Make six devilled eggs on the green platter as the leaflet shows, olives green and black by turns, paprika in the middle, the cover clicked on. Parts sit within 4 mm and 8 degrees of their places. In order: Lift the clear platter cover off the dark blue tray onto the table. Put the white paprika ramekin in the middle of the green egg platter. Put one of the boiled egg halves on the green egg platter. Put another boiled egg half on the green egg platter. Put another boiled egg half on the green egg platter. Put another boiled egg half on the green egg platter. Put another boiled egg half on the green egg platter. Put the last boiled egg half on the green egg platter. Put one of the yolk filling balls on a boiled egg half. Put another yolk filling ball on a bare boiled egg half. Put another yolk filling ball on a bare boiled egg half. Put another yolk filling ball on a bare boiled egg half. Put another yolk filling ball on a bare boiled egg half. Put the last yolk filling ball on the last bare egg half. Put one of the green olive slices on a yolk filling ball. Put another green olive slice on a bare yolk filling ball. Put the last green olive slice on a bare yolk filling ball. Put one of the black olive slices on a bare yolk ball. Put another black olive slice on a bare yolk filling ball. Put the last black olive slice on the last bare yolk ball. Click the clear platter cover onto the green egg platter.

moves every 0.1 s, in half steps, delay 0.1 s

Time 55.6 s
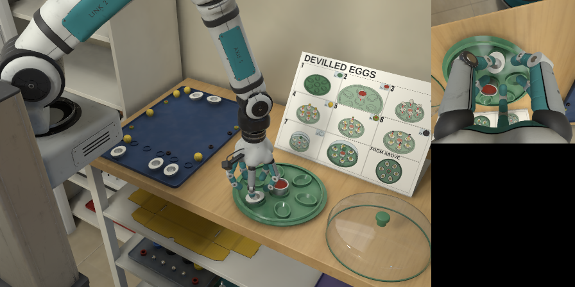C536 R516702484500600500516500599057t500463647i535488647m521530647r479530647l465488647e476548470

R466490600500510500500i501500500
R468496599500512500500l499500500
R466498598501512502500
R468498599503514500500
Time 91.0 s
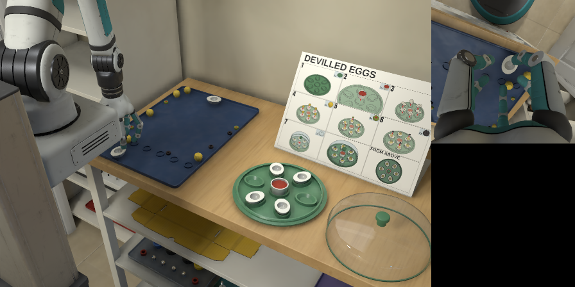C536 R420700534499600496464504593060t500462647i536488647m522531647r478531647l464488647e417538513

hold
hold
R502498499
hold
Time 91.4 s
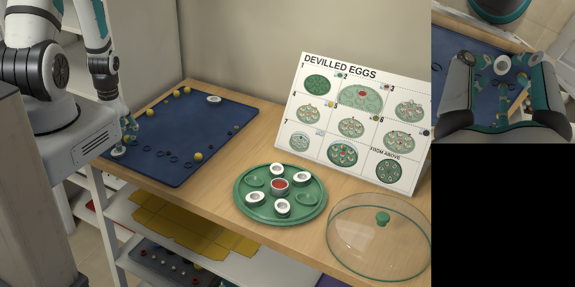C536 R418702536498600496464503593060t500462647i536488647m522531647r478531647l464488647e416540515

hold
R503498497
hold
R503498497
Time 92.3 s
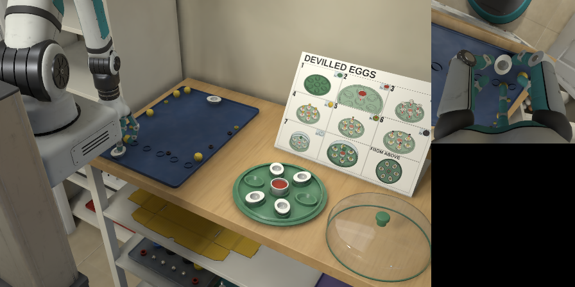C536 R418703536498600496464503593060t500462647i536488647m522531647r478531647l464488647e416540515

R499540496
R501532494
R502518496
hold
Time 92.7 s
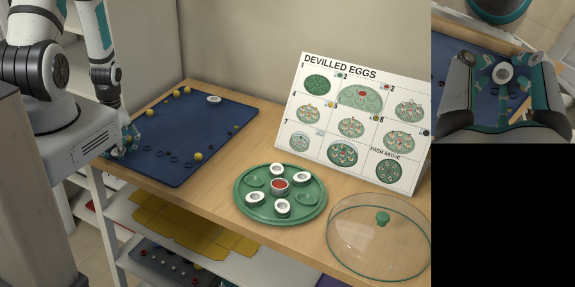C536 R418711536498600496464503593060t500462647i536488647m522531647r478531647l464488647e417547521

hold
Rt500502500i498501500m498498500r502498500l502501500
Rt500505500i495502500m496495500r504495500l505502500
Rl505502500
Rt500505500i500500499m496495499r504495499l505502499
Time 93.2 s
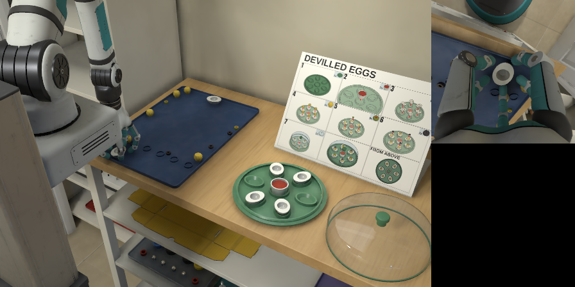C536 R418711536498600496464503593054t500465647i535488647m520528647r480528647l466489647e417548521

Rt500505500i500500499m496495499r504495499l506502499
Rt500505500m497495500r504495500l505501500
Rt500505500m497496500r503496500l504501500
Rt500505500m497496500r503496500l504501500
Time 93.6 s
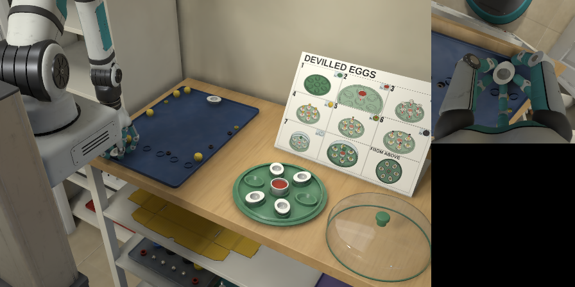C536 R418711536498600496464503593042t500470647i536488647m517523646r483523647l472491646e417548521

Rt500503500m497496500r500499500l505501500
Rt500499500m500499500l504501500
Rt500499499l504501500
Rt500503498i498501499m498497498r502497498l501501499
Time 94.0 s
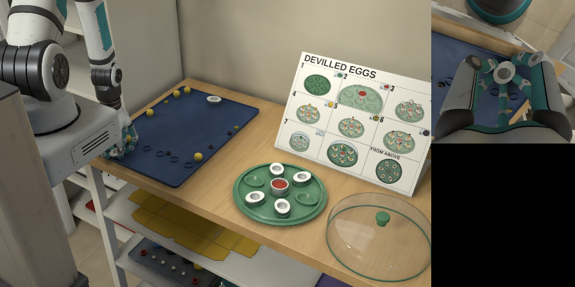C536 R418711536498600496464503593039t500471647i536488647m515521647r484522647l476492647e417548521

Rt500506498i495502499m496494497r504494497l504502498
hold
hold
R500480497m496495498
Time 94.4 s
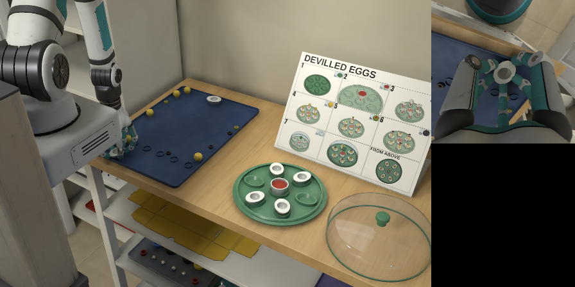C536 R418711536498600496464503593036t500472647i536488647m515520647r485521646l477492646e417548521

R509460495
R539452484500508500500
R571454470500518500500
R586466466502526499500
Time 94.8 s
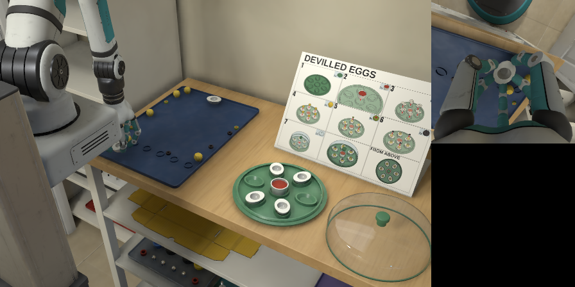C536 R423703534498600496468503595036t500473647i535489647m515520647r485521646l477492646e419542516

R585480464500534497500
R579490467499538498500
R576494469499540498500
R576496469500540497500
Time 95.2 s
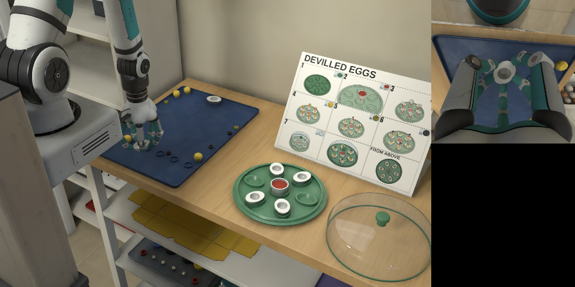C536 R441699526498600497494503600036t500473647i535489647m515520647r485521646l477492646e432538508

R576496469500538497500
R576498469500538497500
R574498470500538497500
R574498470500538497500
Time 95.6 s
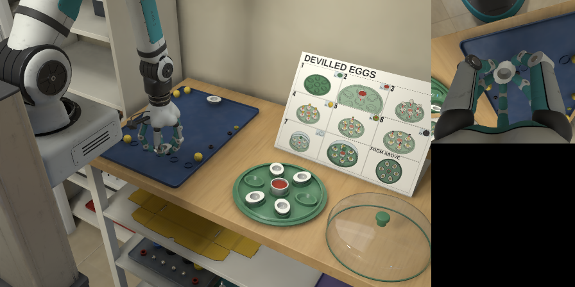C536 R458699520498600498523503597036t500473647i535489647m515520647r485521646l477492646e443538502

R576498469500538497500r503496499l503501499
R576498469500538497500
R574498470500538497500
R574498470500540497500i495501498
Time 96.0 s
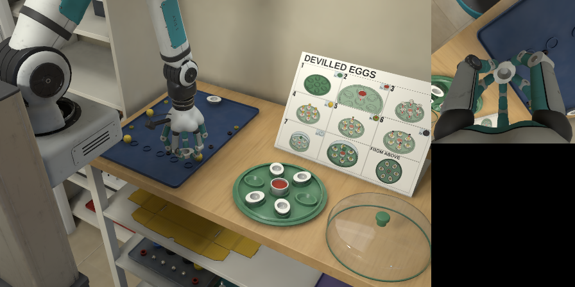C536 R474699514499600499550502586036t500473647i535489647m515521647r485521647l477492646e453539495

R574498470502540499500
R574498470502538499500
R574500470499538498500
R574498470499538498500
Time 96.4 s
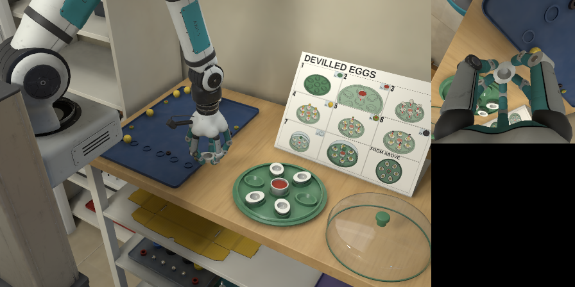C536 R491699507499600500574501568036t500473647i535489646m515520647r484521647l477492646e461540488

R576498469502538499500
R586500466502536499500
R592502464500530497500
R577506468499520498500
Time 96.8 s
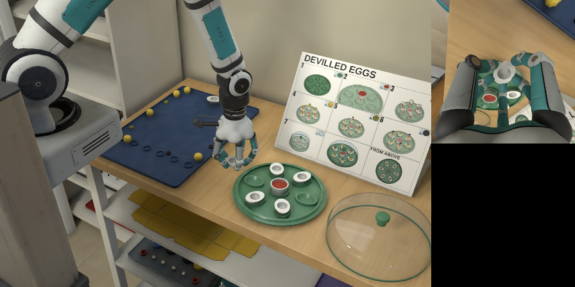C536 R509699501499600500589500545036t500473647i535489646m515520647r484521647l477492646e468544482

R556510477500510500500
R528508487
hold
hold
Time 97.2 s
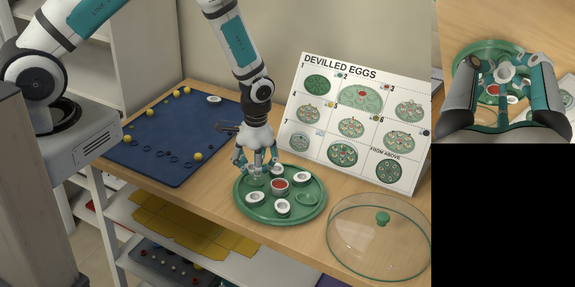C536 R519701496499600500592501539036t500473647i535489646m515520647r484521647l477492646e474549478

hold
hold
R500498500
R502510499499498498500
R505530496500494500500i496500499m498494498r504496498
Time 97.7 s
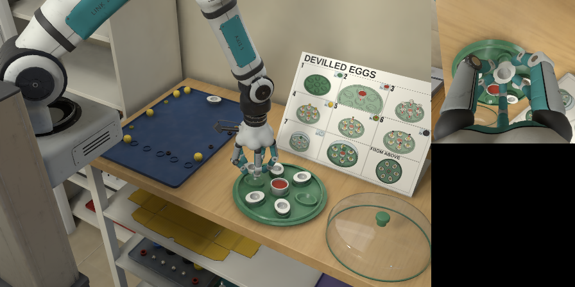C536 R519701496500600500592500539036t500473647i535489646m515520647r484521647l477492646e474549478

R505540496500494500500
R502534496
R499522498t500503499i498501499m498497499r502498499l502501499
R497508497502500499500t500501500i500501500m499500500r499500500l499500500
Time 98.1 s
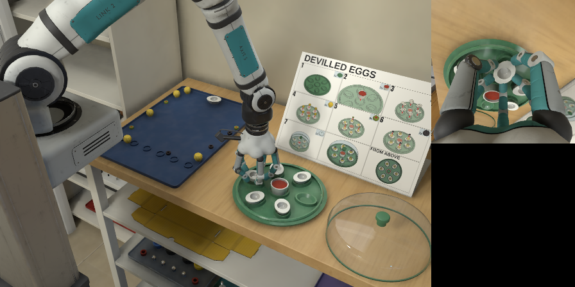C536 R520708496500600500591500542036t500472647i535488646m515520647r485521647l477492646e478555479

Rt500499500m500501500
Ri501500500r499501500
Rt500499500m501501500l499500500
Rt500499500i501499500r499501500l498499500
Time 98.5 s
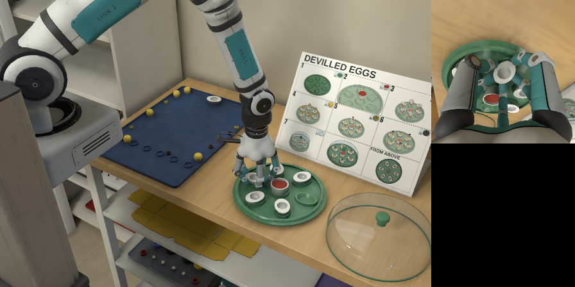C536 R520710496500600500591500542039t500471647i536488646m515521647r484522647l476492647e478555479

Rt500495500i504498500m503504500r497504500l495498500
Rt500494499i506498500m505507499r495507499l492497500
Rr496506499
Rt500498500i502500500
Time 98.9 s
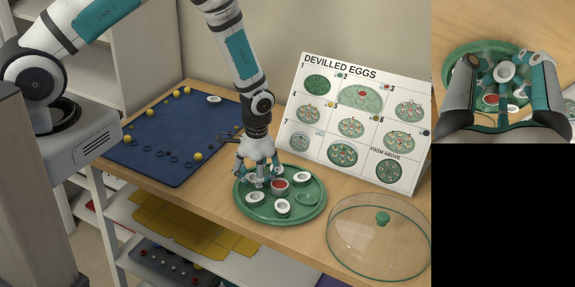C536 R520710496500600500591500542047t500467647i539487646m518525647r482525647l472490647e478555479

hold
Ri498501500l499500500
Ri497501500
Ri497501500
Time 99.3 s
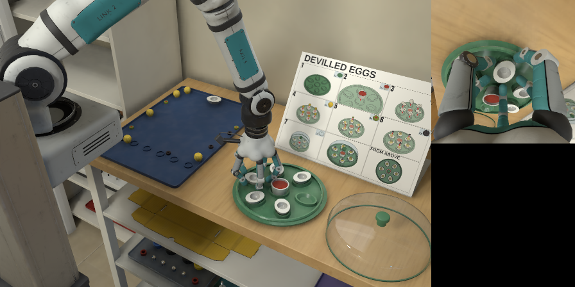C536 R520710496500600500591500542054t500465647i541487646m521529647r479528646l467489647e478555479

Ri497501500
Ri497501500
Ri497501500
Ri497501500
Ri497501500r499500501
R497498500
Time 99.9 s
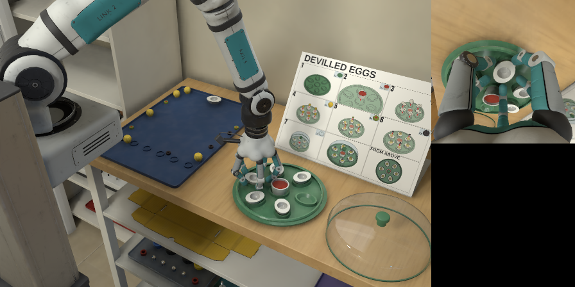C536 R520710496500600500591500542054t500465647i536488646m521529647r479529646l467489647e478555479

hold
hold
Rr501500499
hold
R499494498
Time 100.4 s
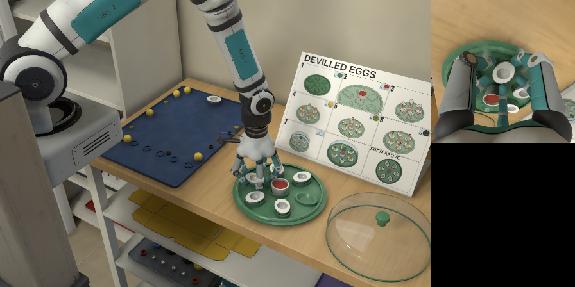C536 R520710496500600500591500542055t500465647i534489646m521529647r479529647l467489647e478555479

R497476503
R494456515t500498500i501500500m501501500r499501500l498500500
R484456550t500496500i502499500m502502500r498503500l496499500
R475468586t500497500l497499500
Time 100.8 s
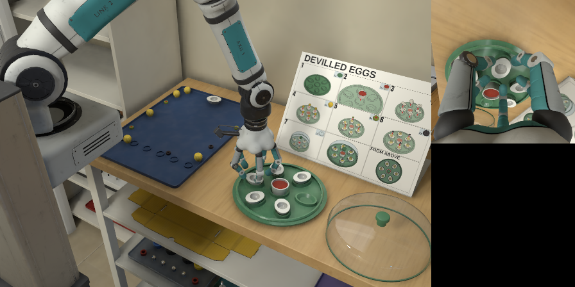C536 R519704498500600500591500542056t500464647i534489646m521529647r479529646l466489647e476552479

R471482604502498499500
R470490605
R469496603503498500500
R470498605504498499500
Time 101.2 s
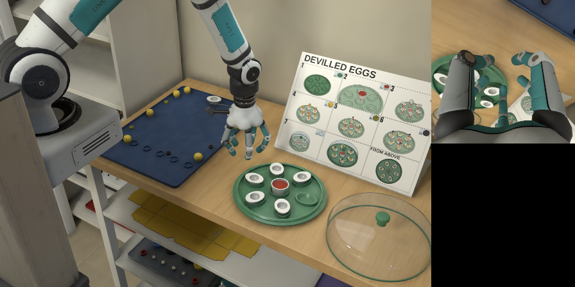C536 R513700521501600501590499543061t500462647i536488646m523531647r478531646l464488647e469550489

R471498604504498499500
R471498604504498499500
R470498605504498499500
R470498605504498499500
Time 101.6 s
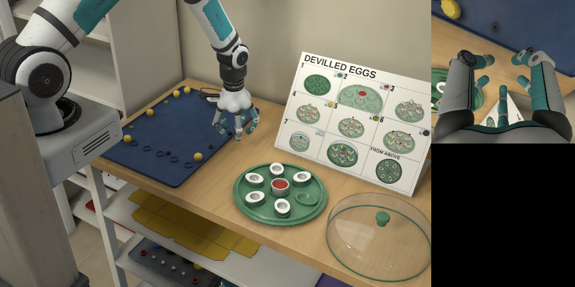C536 R507700545502600503590497544061t500462647i536488646m523531647r478531646l464488647e464554501

R471498604504496499500
R471498604
R471498604503498497500
R471498604504498499500
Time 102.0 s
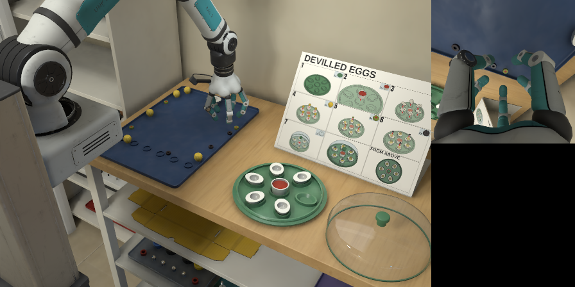C536 R501700568503600504589496545061t500462647i536488646m523531647r478531646l464488647e458560511

R471498604504498499500
R471498604504498499500
R471498604
R473500600503498497500
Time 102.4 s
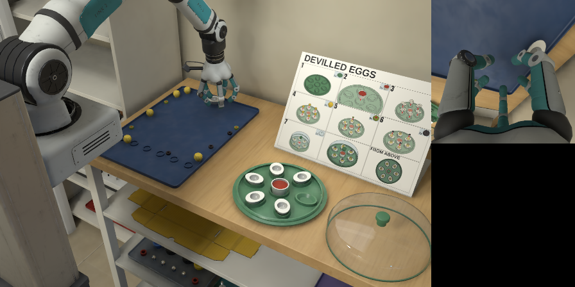C536 R496700589503600506588494546061t500462647i536488646m523531647r478531646l464488647e452570520

R478506580
R483510555503500500500
R493506526
R499500506
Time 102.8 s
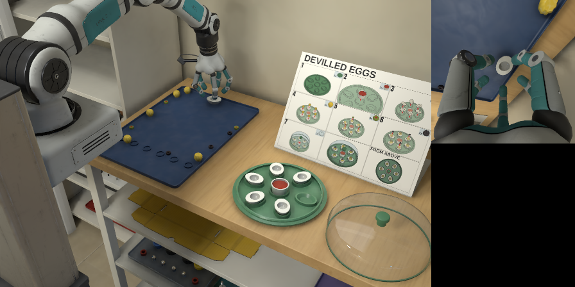C536 R491702608504600507588493547061t500462647i536488646m523531647r478531646l464488647e448583527

hold
hold
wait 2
R502498496
hold
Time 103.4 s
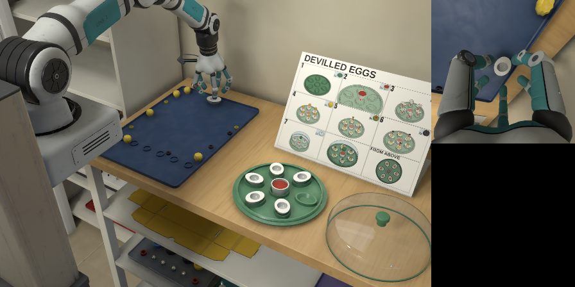C536 R491702608504600508588493547061t500462647i536488646m523531647r478531646l464488647e448584527

hold
hold
R504518499500496500500
R507536502500494500500
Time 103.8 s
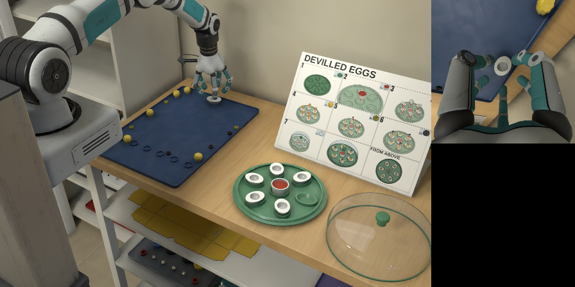C536 R491703608504600508588493547061t500462647i536488646m523531647r478531646l464488647e448584527

R504540499500496500500
R502530499
R500516497
hold
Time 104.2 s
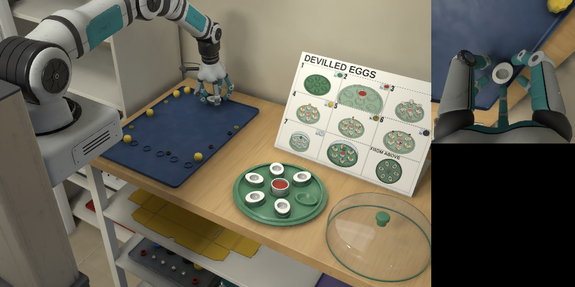C536 R492711609504600507587493550061t500462647i536488646m523531647r478531646l464488647e449592528

hold
Rt500502500i499501500m499499500r500499500l502501500
Rt500506500i496502500m497496500r502496500l505502500
hold
Rt500506500i496501500m497496500r503496500l505501500
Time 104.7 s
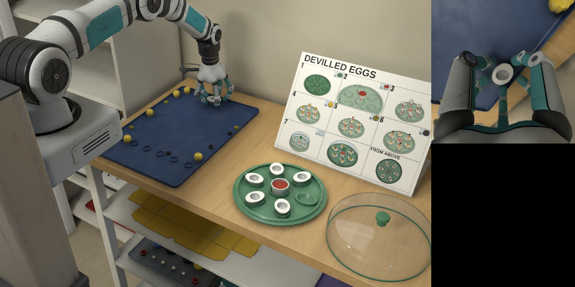C536 R492711609504600508587493549056t500465647i534489646m521529647r478530646l466489647e449593528

Rt500506500i495501500m497496500r503497500l505501500
Rt500506500m497496500r503497500l505501500
Rt500506500i495501500m497496500r503496500l505502500
Rt500501500i499500500m497496500r499500500l505502500
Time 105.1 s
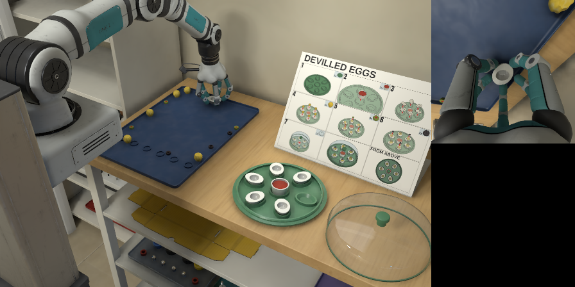C536 R492711609504600508587493549046t500471647i530490647m519525647r481527647l471490647e449593528

Rm497496500r499500500l502501500
Rm497496500l500500499
Rm497496500l500500499
Rt500505498i495501498m498497498r503496498l506502498
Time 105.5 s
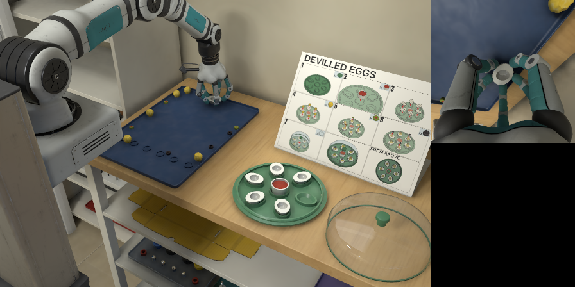C536 R492711609504600508587493549043t500472647i530490647m516521647r480527647l472491647e449593528

Ri494502498m497497498r504495498l508503498
Rt500505498
Rm497496498l506502498
Rr502495499
hold
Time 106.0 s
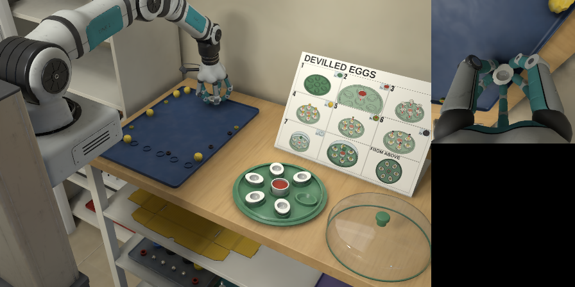C536 R492711609504600508587493549041t500473647i529491647m515521647r481526647l474492647e449593528

R500494497
R502480496
R504464489
R515454465
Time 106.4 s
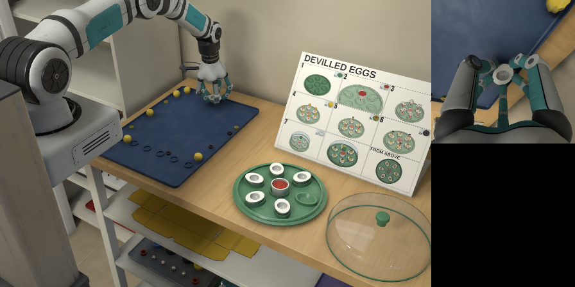C536 R492708609504600508587493550041t500473647i529491647m515521647r481526647l474492647e449591528

R529452435
R540462413
R545476404498502501500
R545486401
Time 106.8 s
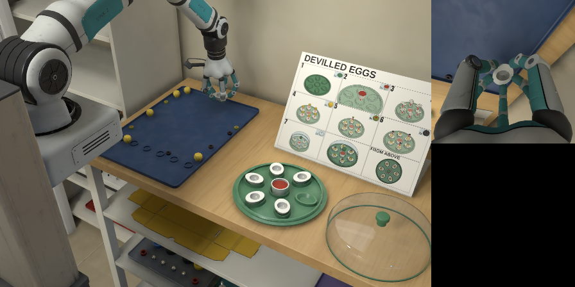C536 R499700594504600508587492549041t500473647i529491647m515521647r481526647l474492647e452576522

R545490401497504500500
R545494401
R545496401498504501500
R545498401
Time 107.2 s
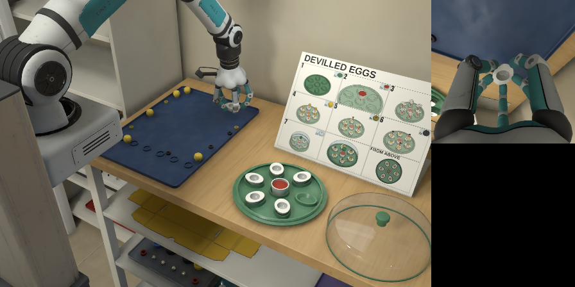C536 R508699573504600507588493547041t500473647i529491647m515521647r481526647l474492647e459565513

R545498401498504501500
R544498399
R545498401497504500500
R545498401
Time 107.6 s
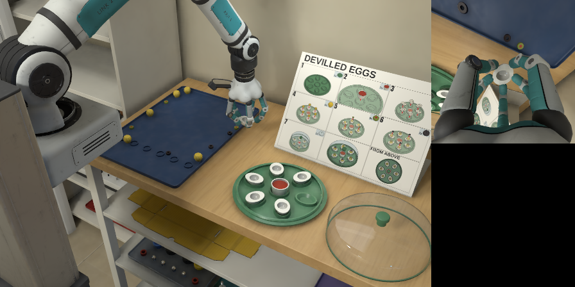C536 R518699551503600506589494545041t500473647i529491647m515521647r481526647l474492647e465559503

R545498401498504501500
R545498401
R545498401499502498500
R545498401497504500500
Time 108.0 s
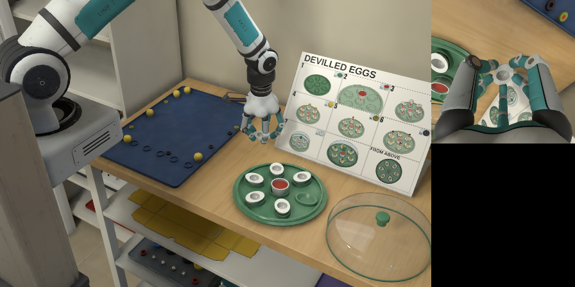C536 R528699529503600506590495543041t500473647i529491647m515521647r481526647l474492647e472557493

R544498402
R544498402498504501500
R544498399
R544498399499504498500
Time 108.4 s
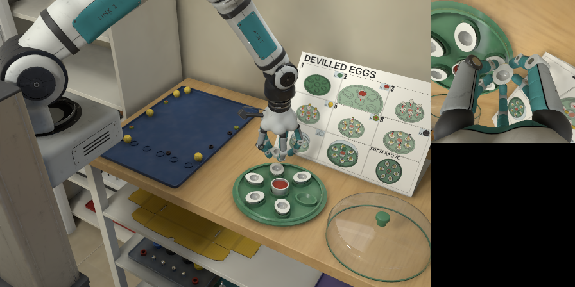C536 R538699508502600505591496541041t500473647i529491647m515521647r481526647l474492647e477556481

R544498402
R543500405497502500500
R542502406
R533506424t500503499i496501499m496496497r502494498
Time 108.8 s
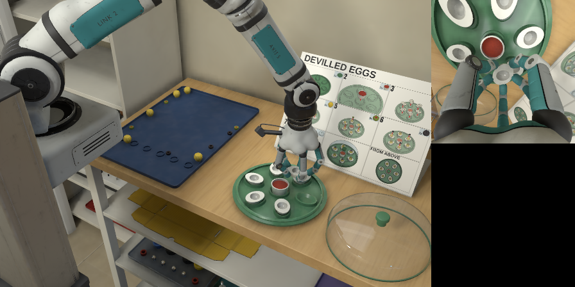C536 R548699486502600504592496539041t500473647i529491647m515521647r481526647l474492647e482557470

R521510447
R510506474
R501500492
hold
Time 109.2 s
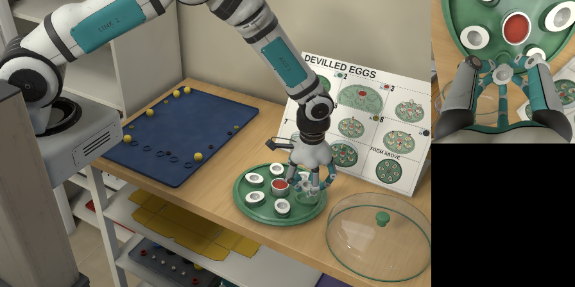C536 R552701476502600504592496539040t500473647i529491647m515521646r481526647l474491647e485560463

R497498500
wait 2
R496498501
hold
Ri495500499m498496498r503495498l506503498
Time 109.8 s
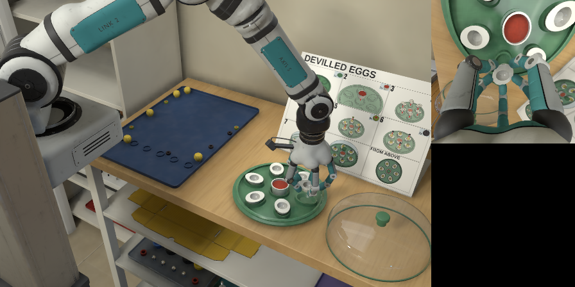C536 R552701476502600503592496539040t500473647i529491647m515521646r481526647l474491647e485560463

hold
hold
R496520501502504499500
R496542501500506497500
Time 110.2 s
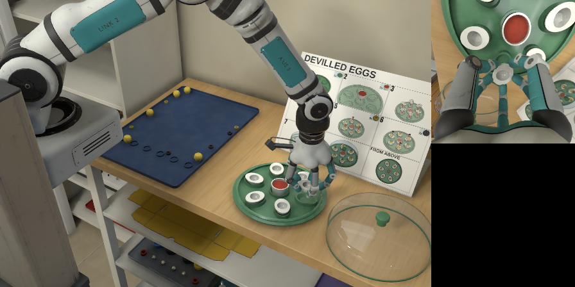C536 R552701476503600503592496539040t500473647i529490647m516520646r481526647l474491647e485560463

R497542500
R498526501t500503499i497501499m498497499r502496499l504502498
R497512500t500501500i499500500m499499500r501499500l502501500
Rt500499500i501500500m500501500r500501500l499500500
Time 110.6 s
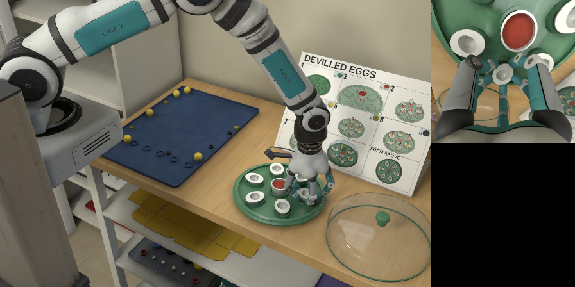C536 R552709477504600503593496536041t500473647i529490647m516520646r481526647l474491647e488566464

hold
Rt500499500i501500500m501501500r499501500l499500500
Rt500499500i501499500l499500500
Rt500497500i503499500m502502500r498502500l497499500
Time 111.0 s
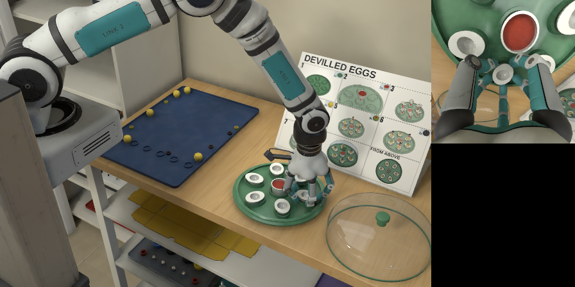C536 R552710477504600503593495536044t500471647i531490647m516522647r481527647l472491648e488566464

Rt500493500i505498500m504506500r496504500l493498500
Ri504499499r497504499l494498499
Rt500496499i501500499m503505500r499502499l496499499
Rr501500500
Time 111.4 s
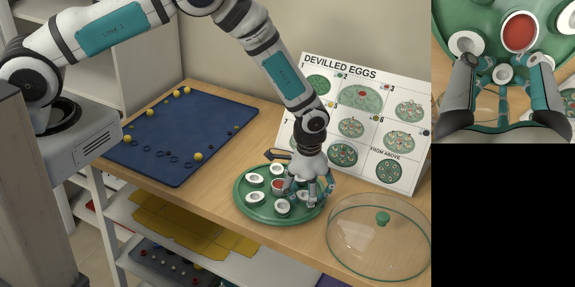C536 R552710477504600503593495536055t500465647i534488647m520527647r478531647l467489647e488566464

Rr501498500
Rr501498500
Rr501498500
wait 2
R496472501
R489448506t500501500i499501500m499499500r501499500l502500500
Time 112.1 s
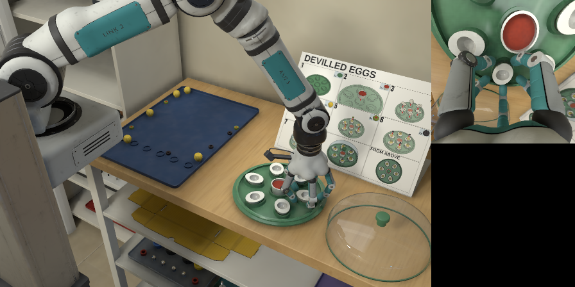C536 R552710477504600503593495536055t500464646i534489646m521528647r479529646l466489647e488566464

R461442525500502500500t500504500i496502500m497496500r503496500l505501500
R429450543499502498500t500508500i493503500m495493500r505494500l508502500
R414462555497504497500t500510500i490503500m494492500r506492500l510503500
R408476558497506497500t500504500i496501500m497496500r503496500l505502500
